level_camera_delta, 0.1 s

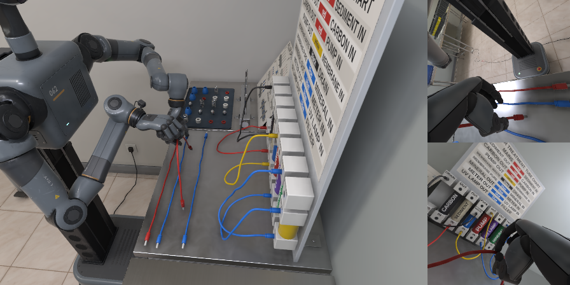R -134 569 647, 54 82 -20, 76 -57 -30, 0, tips 17 35 108, 24 50 109, 6 45 63, -14 43 56. L -154 696 815, 44 89 -9, 78 -33 53, 29, tips 17 -24 124, 26 -70 124, 6 -69 125, -15 -70 121. Base. Camera 791, -2 67 74, 100 3 0

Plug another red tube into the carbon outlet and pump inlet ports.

R500500501500500500501t502513493i499488491m500500500r500500500 L511531510495504494501t500500500i500500500m500499500r500500500 B500500500
